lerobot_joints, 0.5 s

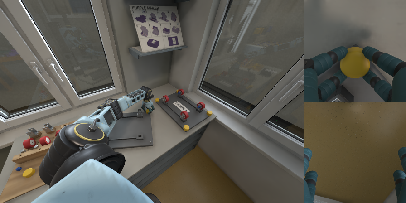R joints 52 92 -120 132 32 -45 56, 173 -338 649, 1 0 -100, 99 16 1, 112, tips 19 -66 131, 19 66 131, -19 66 131, -19 -66 131. L joints 42 49 -39 51 61 -73 90, 530 510 704, 12 2 -99, 16 -99 0, 19, tips 19 17 130, 19 -18 130, -19 -18 131, -19 17 130. Torso joints 633. Base. Head 44 41. Camera 113 59 1341, 54 53 -65, 70 -72 0
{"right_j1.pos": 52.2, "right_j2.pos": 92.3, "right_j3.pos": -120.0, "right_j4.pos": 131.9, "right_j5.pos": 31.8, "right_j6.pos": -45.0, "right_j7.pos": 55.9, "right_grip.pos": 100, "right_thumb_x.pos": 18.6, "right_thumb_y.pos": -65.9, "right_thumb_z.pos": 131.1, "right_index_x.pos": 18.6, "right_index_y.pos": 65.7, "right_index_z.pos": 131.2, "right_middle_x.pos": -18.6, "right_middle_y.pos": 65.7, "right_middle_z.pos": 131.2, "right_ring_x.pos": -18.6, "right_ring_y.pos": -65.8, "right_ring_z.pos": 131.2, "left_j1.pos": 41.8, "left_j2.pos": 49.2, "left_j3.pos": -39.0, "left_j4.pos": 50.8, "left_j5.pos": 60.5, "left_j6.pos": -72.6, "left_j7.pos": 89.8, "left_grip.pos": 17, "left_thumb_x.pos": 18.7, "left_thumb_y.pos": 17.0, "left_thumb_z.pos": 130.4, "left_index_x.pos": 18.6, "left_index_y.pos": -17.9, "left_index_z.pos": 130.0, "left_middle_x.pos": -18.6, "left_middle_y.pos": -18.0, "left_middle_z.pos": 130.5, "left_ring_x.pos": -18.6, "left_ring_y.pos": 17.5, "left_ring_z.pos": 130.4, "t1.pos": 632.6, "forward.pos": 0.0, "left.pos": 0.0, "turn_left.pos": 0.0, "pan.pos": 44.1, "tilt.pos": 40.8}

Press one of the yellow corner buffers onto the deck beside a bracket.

{"right_j1.pos": 52.4, "right_j2.pos": 92.0, "right_j3.pos": -119.7, "right_j4.pos": 132.1, "right_j5.pos": 32.4, "right_j6.pos": -45.7, "right_j7.pos": 55.9, "right_grip.pos": 100, "right_thumb_x.pos": 18.6, "right_thumb_y.pos": -65.8, "right_thumb_z.pos": 131.2, "right_index_x.pos": 18.6, "right_index_y.pos": 65.7, "right_index_z.pos": 131.2, "right_middle_x.pos": -18.6, "right_middle_y.pos": 65.7, "right_middle_z.pos": 131.2, "right_ring_x.pos": -18.6, "right_ring_y.pos": -65.7, "right_ring_z.pos": 131.2, "left_j1.pos": 43.3, "left_j2.pos": 45.1, "left_j3.pos": -39.5, "left_j4.pos": 42.5, "left_j5.pos": 59.5, "left_j6.pos": -69.2, "left_j7.pos": 86.0, "left_grip.pos": 3, "left_thumb_x.pos": 18.8, "left_thumb_y.pos": 1.5, "left_thumb_z.pos": 124.0, "left_index_x.pos": 18.6, "left_index_y.pos": 4.8, "left_index_z.pos": 119.9, "left_middle_x.pos": -18.6, "left_middle_y.pos": 5.1, "left_middle_z.pos": 120.2, "left_ring_x.pos": -18.6, "left_ring_y.pos": -6.0, "left_ring_z.pos": 119.9, "t1.pos": 632.0, "forward.pos": 0.0, "left.pos": 0.1, "turn_left.pos": 0.0, "pan.pos": 43.9, "tilt.pos": 40.9}
